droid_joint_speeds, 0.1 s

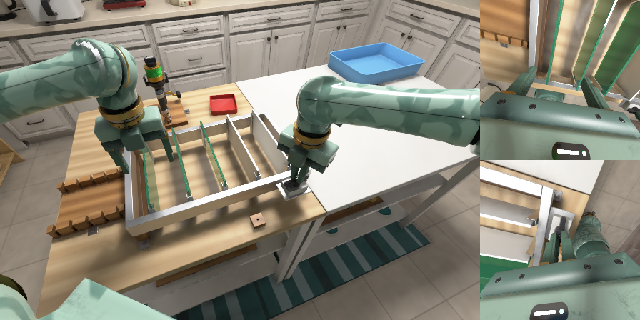R joints 101 7 -106 80 123 -91 121, 483 -15 124, 0 0 -100, -38 -93 0, 8. L joints 71 73 -62 126 128 -120 132, 368 308 182, 0 1 -100, 64 -77 -1, 86. Torso joints 326. Base. Camera 131 4 543, 63 23 -74, 33 -94 -1

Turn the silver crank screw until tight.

[0.23, -0.09, -0.34, -0.03, 0.22, 0.31, 1.90, 1.00, 0.01, -0.01, 0.00, 0.00, 0.00, -0.01, 0.01, 0.22, 0.000, 0.000, 0.000, 0.00]
